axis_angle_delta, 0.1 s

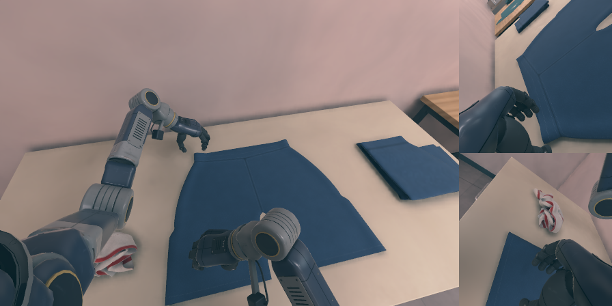R 227 62 888, 0 0 -100, -6 100 0, 55, tips 15 12 124, 21 82 125, 4 81 125, -12 83 122, -27 84 109. L 601 211 878, 0 0 -100, -33 94 0, 54, tips 15 -12 125, 21 -81 125, 4 -82 125, -12 -82 122, -27 -84 109. Base. Head 8 50. Camera 110 11 1463, 64 9 -77, 14 -99 0

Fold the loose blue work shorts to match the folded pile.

right position: -1.8 3.8 -0.5; rotation: -0.01 -0.04 1.00 6.5; gripper: 5.5; thumb: 0.0 0.0 0.0; index: 0.0 0.1 0.0; middle: 0.0 -0.1 0.0; ring: 0.0 0.0 0.0; little: 0.0 0.1 0.0
left position: 0.1 0.0 -0.5; rotation: 0.89 -0.45 -0.02 0.1; gripper: 5.4; thumb: 0.0 0.0 0.0; index: 0.0 0.0 0.0; middle: 0.0 0.1 0.0; ring: 0.0 0.0 0.0; little: 0.0 -0.1 0.0
base: 0.0 0.0 0.0
